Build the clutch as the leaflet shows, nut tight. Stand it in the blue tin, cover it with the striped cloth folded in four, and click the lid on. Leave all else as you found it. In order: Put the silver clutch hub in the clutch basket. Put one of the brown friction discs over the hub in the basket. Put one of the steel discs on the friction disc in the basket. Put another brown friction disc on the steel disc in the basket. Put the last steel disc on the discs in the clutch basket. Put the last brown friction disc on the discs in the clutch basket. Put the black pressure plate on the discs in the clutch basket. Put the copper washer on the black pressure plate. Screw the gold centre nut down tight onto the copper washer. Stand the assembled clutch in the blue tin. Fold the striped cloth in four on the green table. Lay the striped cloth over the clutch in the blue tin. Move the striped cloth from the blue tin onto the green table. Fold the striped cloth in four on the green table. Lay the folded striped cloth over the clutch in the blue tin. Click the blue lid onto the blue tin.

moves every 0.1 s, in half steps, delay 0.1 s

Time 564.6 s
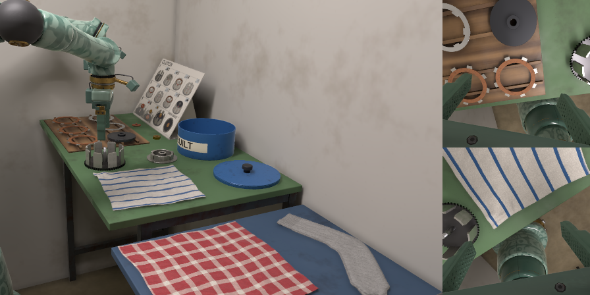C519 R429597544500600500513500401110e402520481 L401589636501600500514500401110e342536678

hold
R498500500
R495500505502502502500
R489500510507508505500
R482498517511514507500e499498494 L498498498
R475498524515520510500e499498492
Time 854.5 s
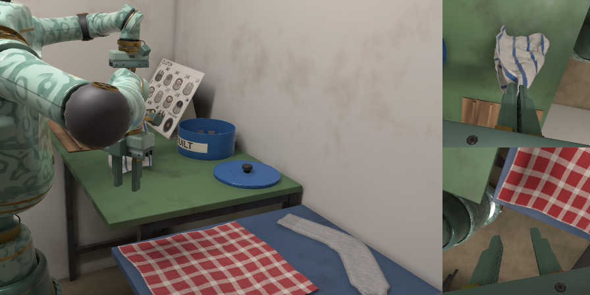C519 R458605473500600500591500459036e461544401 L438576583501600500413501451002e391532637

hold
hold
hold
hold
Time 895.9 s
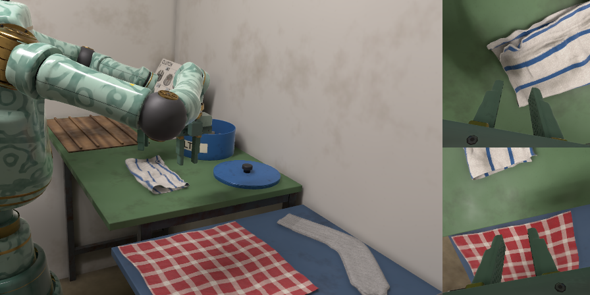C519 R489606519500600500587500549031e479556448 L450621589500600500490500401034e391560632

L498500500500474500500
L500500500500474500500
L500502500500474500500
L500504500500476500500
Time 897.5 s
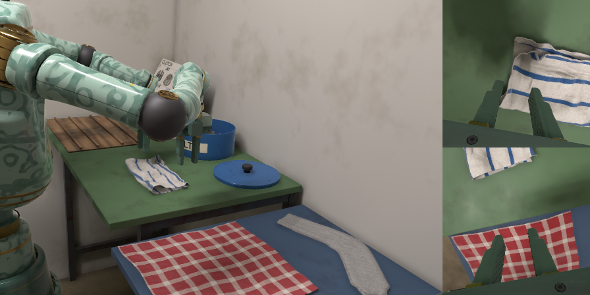C519 R489606519500600500587500549031e479556448 L450623590500600500550500413034e391558632

hold
L498508500500500498505
L498518498497500496500
L496532499494500497500
L494542499491500495500
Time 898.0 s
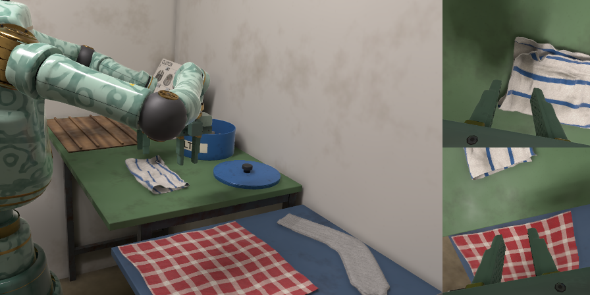C519 R489606519500600500587500549031e479556448 L449625590502600499550498413039e390561632

L496544499
L498536498
L500526498
L500518498500500498492
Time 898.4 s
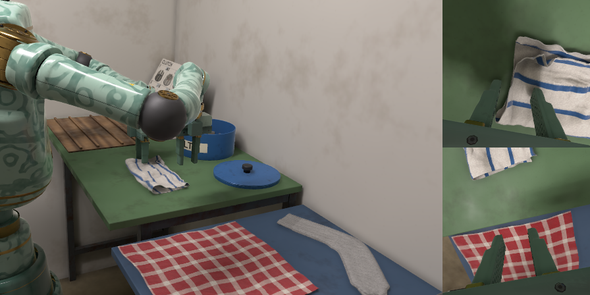C519 R489606519500600500587500549031e479556448 L449634590503600496549494413039e388566631

L501508496498500498500
L505502489496500499490
L506502487496500499500
L506502487496500497490
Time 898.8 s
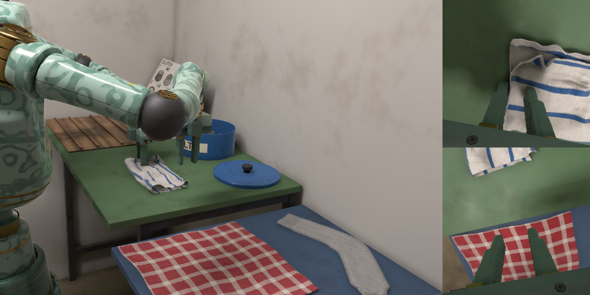C519 R489606520500600500587500549031e479556448 L449635589504600494550493413022e388566631

L507502489493500495500
L503502492491500495494
L505502491489500493494
L505502491491500493495
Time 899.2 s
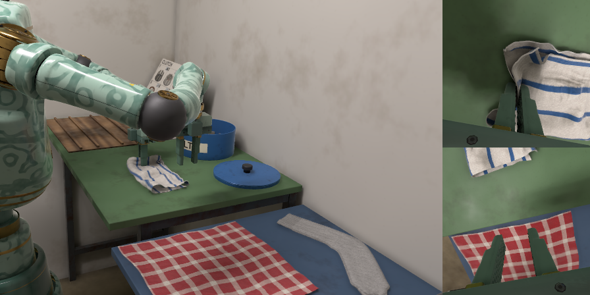C519 R489606519500600500587500549031e479556448 L450635587508599489549486414005e386567631

L503502494493500495500
hold
hold
hold
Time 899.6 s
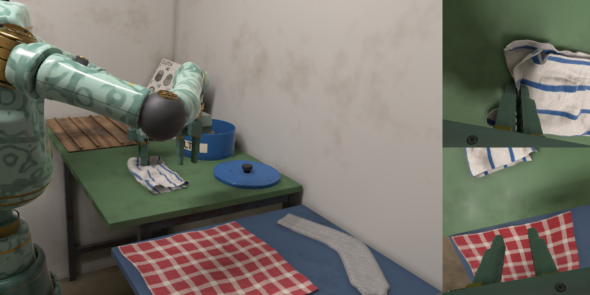C519 R489606520500600500587500549031e479556448 L451635586510599486549483414004e385568632

hold
R497500490500502500500 L501492494502500502500
R491498481500508500500 L503478492507500505500
R481498462500516500500 L506456487513500510500
R473496447500522500500 L512436482518500512500
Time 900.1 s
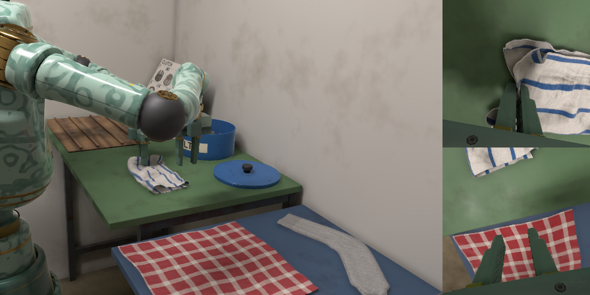C519 R488606517500600500589500546031e478555444 L451632585507599489549487414003e389565631

R467498438500524500500 L515426476517500510500
R467498434500526500500 L516426470513500508500
R465498434500528500500 L520426465
R465498434500530502500 L523428461e541460474
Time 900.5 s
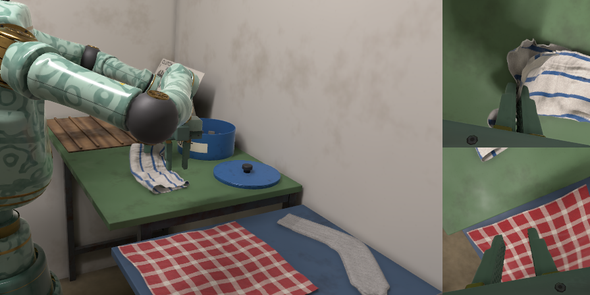C519 R482606504501600500596499529031e474552431 L454618580501600500550499413003e400554626

R465498432498528502500 L526434454
R467496434498528500500 L530442450
R467496436500526500500 L533452443
R470498441500524502500 L536464437502500500500
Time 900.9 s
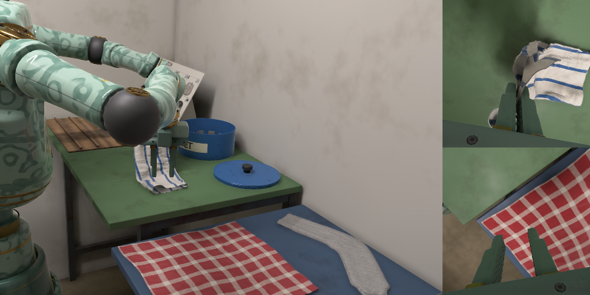C519 R474605491501600500600499509031e467548417 L460604570501600500550500413003e409547619

R478498457500518502500 L537490432
R486498474498512500500 L538516434
R492500487498506500500 L535538441
R497500496 L528552450
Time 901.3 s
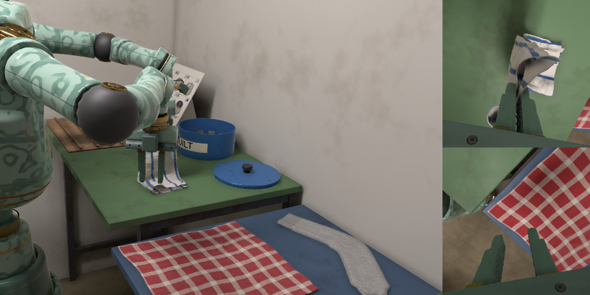C519 R470605483500600500600500497031e462546411 L468604556500600501550501413003e417547606

L522560457
L518564465
L513564474
L509564479
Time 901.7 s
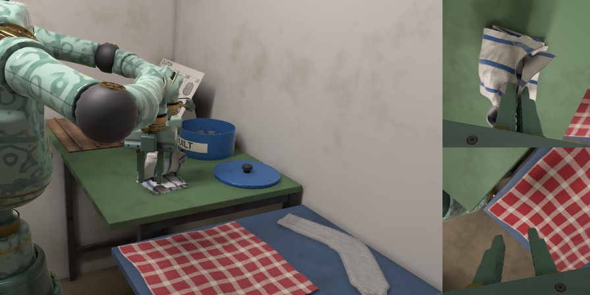C519 R470605482500600500600500496031e462546411 L472616548500600501550501413003e420555596

L506558485
L503552492
L501542496
L502532498
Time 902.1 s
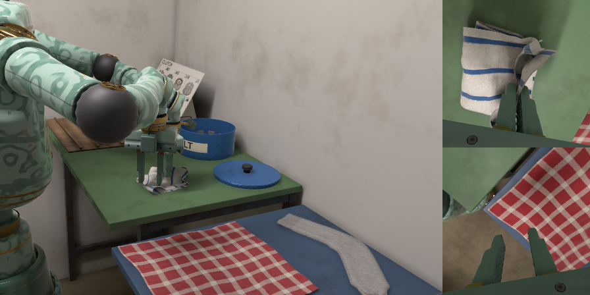C519 R470605482500600500600500497031e462546411 L474628545501600501550500413003e419562591

L500518498
hold
hold
hold
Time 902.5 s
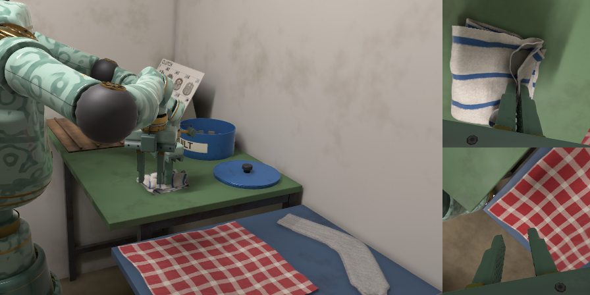C519 R470605483500600500600500497031e462546411 L474631545501600501550500413003e419563590

hold
L503500494500500500528
L508500487
L509500479
L509500475
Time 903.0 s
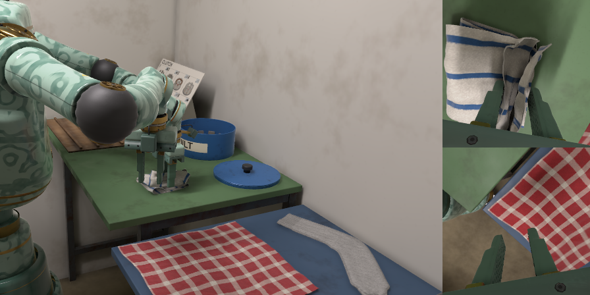C519 R470605482500600500600500497031e462546411 L476631542501600501550500413031e420563587

L506502473
L506500469
L504500469
L504500469
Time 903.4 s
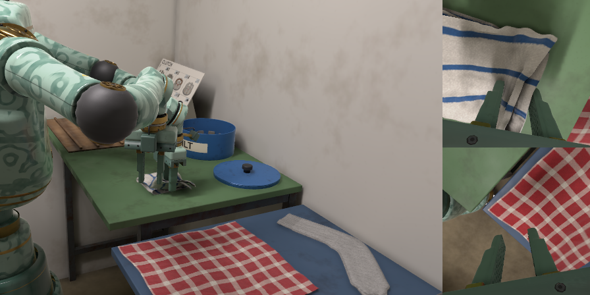C519 R470605483500600500600500497031e462546411 L477632536501600501550500413031e421563581

L504498469
L504490473
L504470481
L501450490
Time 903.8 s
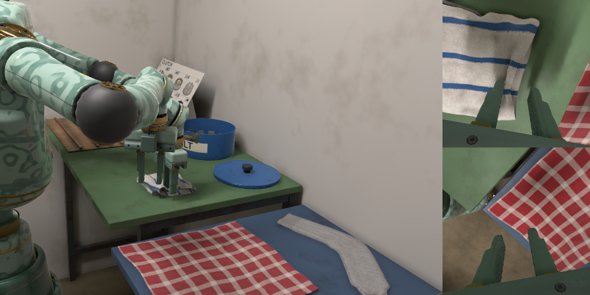C519 R470605482500600500600500497031e462546411 L478628530501600501550500413031e422562576

L498438500
L496438513500500500518
L487450536
L476464560
